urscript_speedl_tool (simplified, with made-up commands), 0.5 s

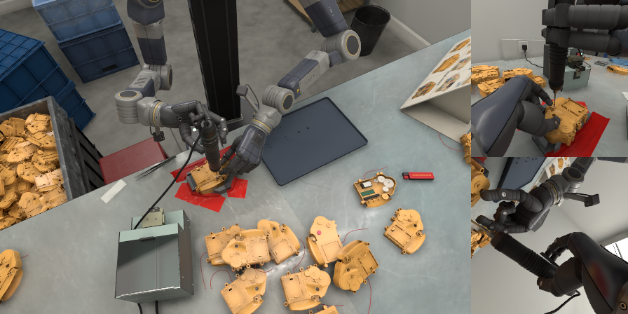R -79 540 360, 54 -7 -84, 84 0 54, 39, tips 16 21 125, 24 75 126, 7 74 126, -10 42 57, -22 42 52. L -63 683 377, -71 66 -26, -3 34 94, 12, tips 16 -28 125, 15 -66 125, 6 -43 74, -10 -41 67, -21 -39 60. Base. Camera 738, -4 86 51, 100 4 0

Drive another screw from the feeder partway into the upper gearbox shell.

right: speedl(in_tool([0.003, 0.002, 0.006, 0.00, 0.00, 0.00]), a=5)
right: rq_move(193)
right: set_thumb([0.000, 0.000, 0.000])
right: set_index([0.000, 0.000, 0.000])
right: set_middle([0.000, 0.000, 0.000])
right: set_ring([0.000, 0.000, 0.000])
right: set_little([0.000, 0.000, 0.000])
left: speedl(in_tool([0.000, 0.000, 0.000, 0.00, 0.00, 0.00]), a=5)
left: rq_move(204)
left: set_thumb([0.000, 0.000, 0.000])
left: set_index([0.000, 0.000, 0.000])
left: set_middle([0.000, 0.000, 0.000])
left: set_ring([0.000, 0.000, 0.000])
left: set_little([0.000, 0.000, 0.000])
set_base([0.000, 0.000, 0.000])
